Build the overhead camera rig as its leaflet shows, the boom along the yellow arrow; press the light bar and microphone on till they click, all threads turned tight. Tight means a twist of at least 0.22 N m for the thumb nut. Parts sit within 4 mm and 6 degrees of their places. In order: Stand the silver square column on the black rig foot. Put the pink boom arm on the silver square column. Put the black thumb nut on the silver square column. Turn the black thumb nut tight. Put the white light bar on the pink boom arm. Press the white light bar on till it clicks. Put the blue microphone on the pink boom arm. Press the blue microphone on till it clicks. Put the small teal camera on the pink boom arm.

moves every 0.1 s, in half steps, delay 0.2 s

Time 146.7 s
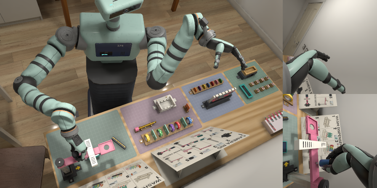C559 R463725301474590466581501441015t512526605i517554605m503554605e401709371 L592627355507513401400503493080t513510603i518411604m503411605e544691380

R498506502
R498508502502500500500
R500508502
R501508504502500500500
R501506504
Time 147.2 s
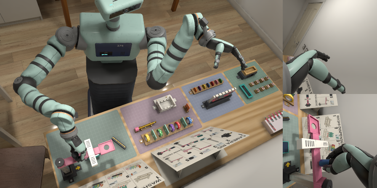C559 R462728301475591468581501441015t512526605i517554605m503554605e400710371 L591627355507513401400503493080t513510603i518411604m503411605e544691380

R500506502
R500504502
hold
hold
Rt500508498i500494499m500497499
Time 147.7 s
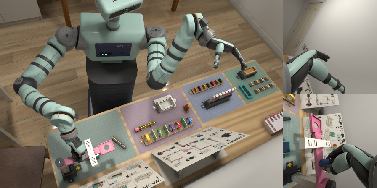C559 R462730301475591468581502441015t512526605i517554605m503554605e400711371 L591627355507513401400503493080t513510603i518411604m503411605e544691380

Rt500499500i500499500m500499500
Ri500501500m500501500
Rt500499500i500502500m500502500
Rt500499500i500503500m500503500
Rt500498500i500503500m500503500
R500498502t501490500i500508500m500508500
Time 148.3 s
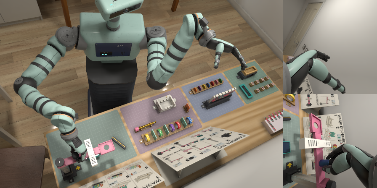C559 R462730301475591468581502441019t512524605i517556605m503555605e400711371 L592627355507513401400503493080t513510603i518411604m503411605e544691380

Ri500508500m500508500
Ri500505500
R501496504
hold
hold
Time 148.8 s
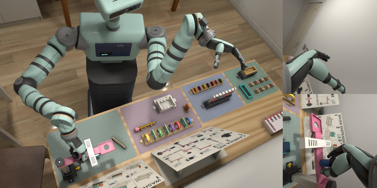C559 R462730301475591468581502441037t513514605i517564605m503564605e400711371 L591627355507513401400503493080t513510603i518411604m503411605e544691380

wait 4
R500486502502500498500
R500470502503500495500
R500454502505500495500
R500442502507500494500
R506448499509500494500
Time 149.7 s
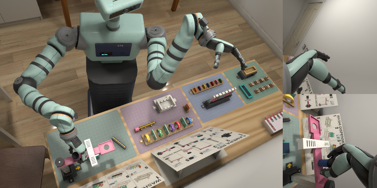C559 R462727301477593470581501441038t513514605i517564605m503565605e401709371 L591627355507513401400503493080t513510603i518411604m503411605e544691380

R518468490507500494500
R525486484505500495500
R521500485504500497500
R513506493
R506508499
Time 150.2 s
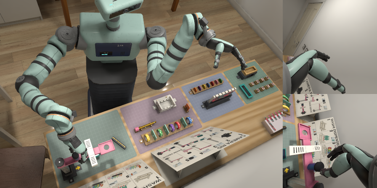C559 R466718298482595477581501441038t513514605i517564605m503565605e407704368 L592627355507513401400503493080t513510603i518411604m503411605e544691380

R500510502
R498514502
R500518500t502502500
R500522498t504503500
R500522498502500498500t506505500
